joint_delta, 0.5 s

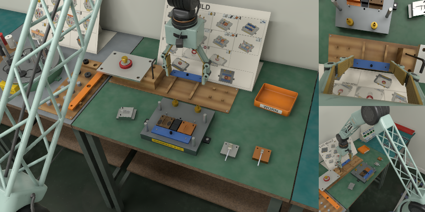R joints 4 43 98 0 41 -5, 832 -61 837, -2 0 -100, -1 100 0, 139. Torso joints 34. Base. Camera -55 -458 1672, 60 36 -72, 44 -90 -9

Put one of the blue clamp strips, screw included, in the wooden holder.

R501506513502472497491 B500500500
